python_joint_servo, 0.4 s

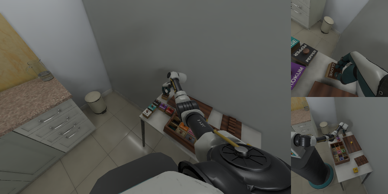R joints 46 24 45 36 -70 -42, 592 -427 61, -11 -5 -99, 92 38 -12, 11, tips 15 33 124, 24 59 126, 6 59 125, -10 40 65, -21 39 58. Torso joints 447. Base. Camera 67 -33 699, 63 -23 -74, -35 -94 0
arm.servo_j([0.806, 0.419, 0.781, 0.627, -1.228, -0.741])
arm.gripper.move(0.011)
arm.move_thumb(0.015, 0.033, 0.124)
arm.move_index(0.024, 0.059, 0.126)
arm.move_middle(0.006, 0.059, 0.125)
arm.move_ring(-0.010, 0.040, 0.065)
arm.move_little(-0.021, 0.039, 0.058)
torso.move(0.447)
base.move(0.000, 0.000, 0.000)

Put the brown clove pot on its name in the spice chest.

arm.servo_j([0.801, 0.420, 0.799, 0.626, -1.238, -0.732])
arm.gripper.move(0.000)
arm.move_thumb(0.015, 0.040, 0.122)
arm.move_index(0.023, 0.054, 0.125)
arm.move_middle(0.006, 0.055, 0.124)
arm.move_ring(-0.010, 0.040, 0.060)
arm.move_little(-0.020, 0.040, 0.055)
